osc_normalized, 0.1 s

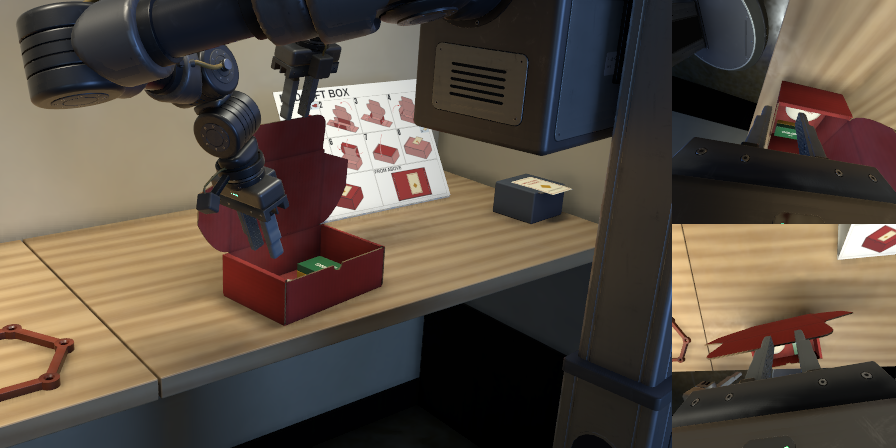R 566 -32 308, 26 1 -96, 3 -100 0, 30. L 426 147 147, 1 -34 -94, 100 3 0, 34. Base. Camera -459 876 590, 67 -66 -33, -69 -72 4

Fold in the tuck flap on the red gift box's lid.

[-0.065, 0.000, -0.035, 0.000, 0.000, 0.000, 0.45, 0.000, 0.000, 0.000, 0.000, 0.000, 0.000, 0.38, 0.000, 0.000, 0.000]
